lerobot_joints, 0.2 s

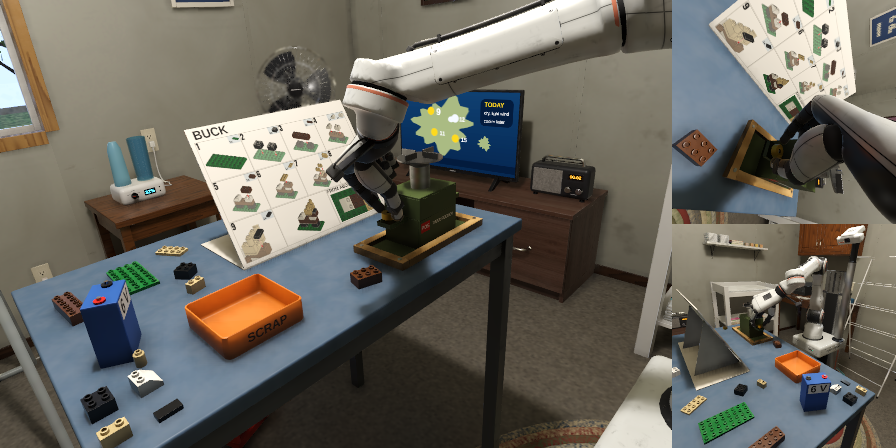R joints -27 5 99 -70 77 22, 602 91 99, -8 -48 -87, 98 -18 1, 16, tips 22 40 176, 21 94 178, 9 62 99, -14 57 88, -31 57 80. Torso joints 251. Base. Camera 57 679 398, 71 -60 -37, -67 -74 -9
{"j1.pos": -27.0, "j2.pos": 5.2, "j3.pos": 98.8, "j4.pos": -69.7, "j5.pos": 77.5, "j6.pos": 22.3, "grip.pos": 12, "thumb_x.pos": 21.5, "thumb_y.pos": 40.1, "thumb_z.pos": 176.1, "index_x.pos": 21.4, "index_y.pos": 93.5, "index_z.pos": 177.7, "middle_x.pos": 8.9, "middle_y.pos": 61.6, "middle_z.pos": 98.8, "ring_x.pos": -14.3, "ring_y.pos": 57.4, "ring_z.pos": 87.9, "little_x.pos": -30.5, "little_y.pos": 56.8, "little_z.pos": 79.6, "t1.pos": 251.2, "forward.pos": 0.0, "left.pos": 0.0, "turn_left.pos": 0.0}

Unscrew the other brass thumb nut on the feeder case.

{"j1.pos": -27.5, "j2.pos": 16.4, "j3.pos": 85.1, "j4.pos": -77.7, "j5.pos": 100.8, "j6.pos": 25.0, "grip.pos": 11, "thumb_x.pos": 21.4, "thumb_y.pos": 40.2, "thumb_z.pos": 176.0, "index_x.pos": 21.2, "index_y.pos": 92.7, "index_z.pos": 177.5, "middle_x.pos": 8.9, "middle_y.pos": 61.6, "middle_z.pos": 101.8, "ring_x.pos": -14.3, "ring_y.pos": 57.4, "ring_z.pos": 90.9, "little_x.pos": -31.0, "little_y.pos": 57.5, "little_z.pos": 81.3, "t1.pos": 251.1, "forward.pos": 0.0, "left.pos": 0.0, "turn_left.pos": 0.0}
